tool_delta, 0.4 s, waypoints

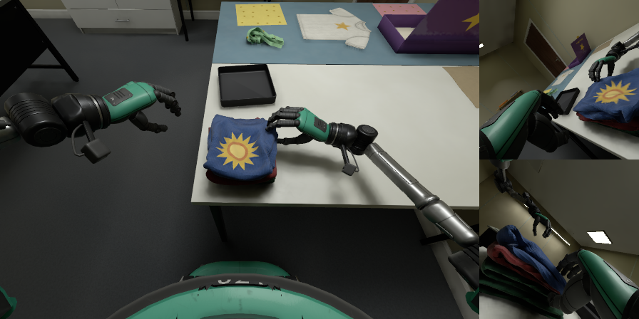R 102 447 371, -78 58 22, -56 -81 16, 43, tips 15 18 124, 21 76 126, 4 76 125, -13 76 122, -28 79 109. L -165 347 333, 29 90 33, -59 44 -67, 31, tips 15 -24 124, 21 -70 125, 4 -70 125, -12 -70 121, -28 -72 109. Base. Head 0 51. Camera 1297, 0 84 54, 100 0 0

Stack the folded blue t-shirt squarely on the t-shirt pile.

R500502501500500500490t500505500i500493500m500495500r500493500l500492500 L500500500501500500501t500500500i500500500m500500500r500500500l500500500 B500500500 E500500
